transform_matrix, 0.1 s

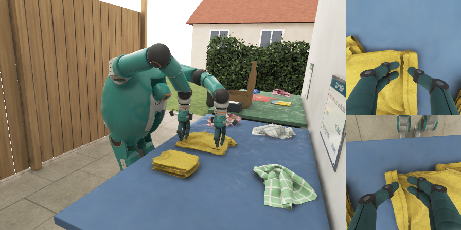R 341 -113 866, 1 0 -100, 0 100 0, 17, tips 0 -18 145, 12 17 146, -12 16 146. L 529 -105 869, 3 2 -100, -1 -100 -2, 18, tips 0 18 145, 12 -16 146, -12 -17 146. Base. Camera 794 -1176 1290, -42 87 -26, 89 45 4
right matrix: -1.000 0.000 0.010 0.341 0.000 1.000 -0.002 -0.113 -0.010 -0.002 -1.000 0.866; gripper: 0.017; thumb: 0.000 -0.018 0.145; index: 0.012 0.017 0.146; middle: -0.012 0.016 0.146
left matrix: 1.000 -0.015 0.027 0.529 -0.015 -1.000 0.017 -0.105 0.027 -0.017 -1.000 0.869; gripper: 0.018; thumb: 0.000 0.018 0.145; index: 0.012 -0.016 0.146; middle: -0.012 -0.017 0.146
base: 0.000 0.000 0.000

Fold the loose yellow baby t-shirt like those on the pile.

right matrix: -1.000 -0.026 0.010 0.341 -0.026 1.000 -0.001 -0.114 -0.010 -0.002 -1.000 0.861; gripper: 0.018; middle: -0.012 0.017 0.147
left matrix: 1.000 -0.015 0.027 0.530 -0.015 -1.000 0.017 -0.104 0.027 -0.017 -0.999 0.864; index: 0.012 -0.017 0.147
